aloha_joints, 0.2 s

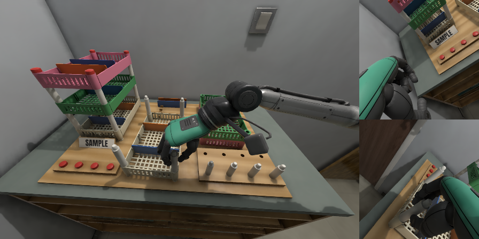R joints 93 59 -80 132 109 -53 -22, 327 -20 1006, 0 15 -99, -2 99 15, 15, tips 15 33 123, 25 64 125, 5 61 125, -10 43 56, -22 42 51. L joints 120 134 -67 132 111 -92 -6, 226 445 1112, 0 0 -100, -99 15 0, 19, tips 17 -23 107, 17 -71 107, 7 -44 74, -10 -40 66, -21 -39 60. Torso joints 235. Base. Camera 148 -9 1296, 76 -9 -64, -10 -99 1
[2.096, 2.335, -1.173, 2.306, 1.933, -1.612, -0.107, 0.19, 0.017, -0.023, 0.107, 0.017, -0.071, 0.107, 0.007, -0.044, 0.074, -0.010, -0.040, 0.066, -0.021, -0.039, 0.060, 1.632, 1.028, -1.390, 2.311, 1.896, -0.931, -0.386, 0.15, 0.015, 0.033, 0.123, 0.025, 0.064, 0.125, 0.005, 0.061, 0.125, -0.010, 0.043, 0.056, -0.022, 0.042, 0.051, 0.235, 0.000, 0.000, 0.000]

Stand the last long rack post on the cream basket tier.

[2.096, 2.336, -1.173, 2.307, 1.932, -1.611, -0.107, 0.20, 0.017, -0.023, 0.107, 0.017, -0.071, 0.108, 0.006, -0.044, 0.074, -0.010, -0.040, 0.066, -0.021, -0.039, 0.060, 1.632, 1.027, -1.390, 2.311, 1.897, -0.932, -0.386, 0.17, 0.015, 0.032, 0.123, 0.025, 0.065, 0.125, 0.005, 0.062, 0.124, -0.010, 0.042, 0.056, -0.021, 0.041, 0.051, 0.235, 0.000, 0.000, 0.000]
